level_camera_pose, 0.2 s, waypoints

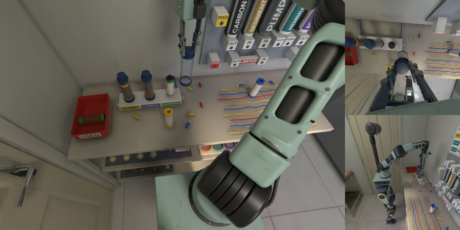R 62 373 549, 0 100 -1, 90 1 44, 38. Base. Head -8 57. Camera 741, 0 84 55, 100 0 0
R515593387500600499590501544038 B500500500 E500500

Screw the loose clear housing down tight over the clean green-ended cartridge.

R506590394500600500588500548029
